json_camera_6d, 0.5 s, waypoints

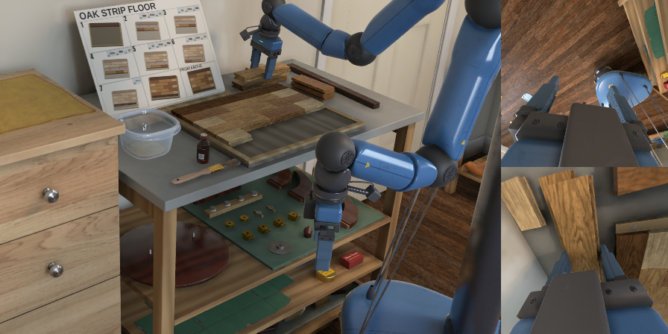R 35 -311 2321, -16 83 54, 65 50 -57, 57. L 145 169 1457, -7 89 45, 7 -45 89, 94. Base. Camera 1626, 7 -89 -45
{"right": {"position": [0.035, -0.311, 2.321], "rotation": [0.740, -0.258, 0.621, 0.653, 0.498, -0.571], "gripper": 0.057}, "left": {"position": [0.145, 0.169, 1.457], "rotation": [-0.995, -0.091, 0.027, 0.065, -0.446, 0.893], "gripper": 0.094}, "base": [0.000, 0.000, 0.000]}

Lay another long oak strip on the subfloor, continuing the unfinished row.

{"right": {"position": [0.060, -0.225, 2.143], "rotation": [0.740, -0.259, 0.621, 0.653, 0.496, -0.572], "gripper": 0.047}, "left": {"position": [0.145, 0.169, 1.457], "rotation": [-0.995, -0.092, 0.027, 0.065, -0.446, 0.892], "gripper": 0.094}, "base": [0.000, 0.000, 0.000]}
